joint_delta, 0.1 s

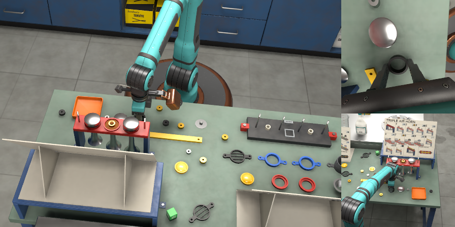R joints 24 -9 121 0 67 -109, 501 -194 18, 0 0 -100, -100 9 0, 47. Camera 1609 -147 1374, -64 4 -77, 0 100 5

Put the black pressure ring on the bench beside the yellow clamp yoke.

R499501500500499501515
